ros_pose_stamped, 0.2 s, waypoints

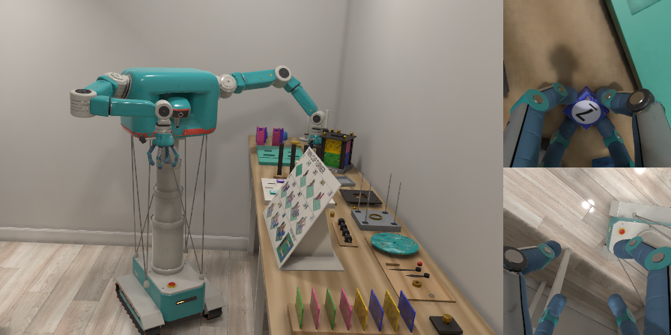R 410 -196 127, 0 0 -100, -78 62 0, 67, tips 0 -40 123, 41 0 123, 0 40 123, -40 0 123. L 232 732 15, 0 -1 -100, -21 -98 1, 29, tips 0 20 124, 21 0 124, 0 -22 124, -21 0 124. Base. Camera 2077 -877 665, -80 53 -29, 53 84 6
right_pose: {position: {x: 0.4098, y: -0.1958, z: 0.1269}, orientation: {x: -0.433, y: 0.901, z: 0.001, w: 0.003}}
right_gripper: {position: 0.0667}
right_thumb: {thumb_x: 0.0000, thumb_y: -0.0403, thumb_z: 0.1232}
right_index: {index_x: 0.0408, index_y: 0.0000, index_z: 0.1231}
right_middle: {middle_x: 0.0000, middle_y: 0.0398, middle_z: 0.1226}
right_ring: {ring_x: -0.0401, ring_y: 0.0000, ring_z: 0.1229}
left_pose: {position: {x: 0.2316, y: 0.7318, z: 0.0152}, orientation: {x: 0.994, y: -0.107, z: 0.000, w: 0.005}}
left_gripper: {position: 0.0292}
left_thumb: {thumb_x: 0.0000, thumb_y: 0.0203, thumb_z: 0.1238}
left_index: {index_x: 0.0213, index_y: 0.0000, index_z: 0.1239}
left_middle: {middle_x: 0.0000, middle_y: -0.0223, middle_z: 0.1237}
left_ring: {ring_x: -0.0210, ring_y: 0.0000, ring_z: 0.1239}
base: {forward: 0.0000, left: 0.0000, turn_left: 0.000}

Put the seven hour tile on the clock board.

right_gripper: {position: 0.0670}
right_index: {index_x: 0.0402, index_y: 0.0000, index_z: 0.1234}
right_middle: {middle_x: 0.0000, middle_y: 0.0402, middle_z: 0.1226}
right_ring: {ring_x: -0.0397, ring_y: 0.0000, ring_z: 0.1229}
left_pose: {position: {x: 0.2317, y: 0.7318, z: 0.0148}, orientation: {x: 0.994, y: -0.107, z: 0.000, w: 0.005}}
left_gripper: {position: 0.0125}
left_thumb: {thumb_x: 0.0000, thumb_y: 0.0103, thumb_z: 0.1188}
left_index: {index_x: 0.0053, index_y: 0.0000, index_z: 0.1169}
left_middle: {middle_x: 0.0000, middle_y: -0.0073, middle_z: 0.1167}
left_ring: {ring_x: -0.0050, ring_y: 0.0000, ring_z: 0.1169}
base: {forward: -0.0002, left: 0.0000, turn_left: 0.000}
